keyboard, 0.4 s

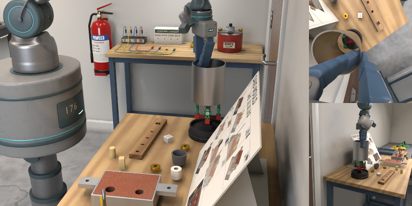R 139 361 1181, 1 100 0, -36 0 93, 3. Camera 582, -1 38 92, 100 3 0

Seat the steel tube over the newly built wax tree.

> d1 f22 s1 x3
